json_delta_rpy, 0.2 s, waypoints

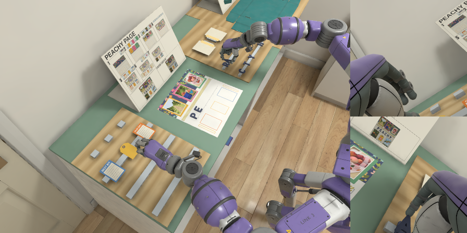R 653 -287 66, 0 0 -100, 100 1 0, 18, tips 15 23 124, 15 69 126, 7 43 69, -10 41 61. L 695 357 104, 71 1 -71, -71 -1 -71, 20, tips 15 -30 125, 24 -65 125, 6 -65 125, -10 -40 66. Base. Camera 364 666 947, 30 -48 -82, -85 -53 0

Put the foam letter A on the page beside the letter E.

{"right": {"position": {"x": -1.2, "y": 54.2, "z": 1.4}, "rotation": {"roll": -0.1, "pitch": 0.1, "yaw": -0.7}, "grip": 0.04, "thumb": {"thumb_x": 0.5, "thumb_y": 5.1, "thumb_z": -0.8}, "index": {"index_x": 1.2, "index_y": -5.7, "index_z": -0.9}, "middle": {"middle_x": -0.1, "middle_y": 0.0, "middle_z": 0.4}, "ring": {"ring_x": 0.0, "ring_y": 0.1, "ring_z": 0.0}}, "left": {"rotation": {"roll": 0.2, "pitch": 0.0, "yaw": -0.6}, "thumb": {"thumb_x": 0.1, "thumb_y": 0.7, "thumb_z": 0.1}, "index": {"index_x": 0.0, "index_y": 0.3, "index_z": -0.4}, "middle": {"middle_x": 0.2, "middle_y": 0.6, "middle_z": -0.2}, "ring": {"ring_x": 0.0, "ring_y": 0.1, "ring_z": 0.7}}, "base": {"forward": 0.3, "left": -0.4, "turn_left": 0.0}}
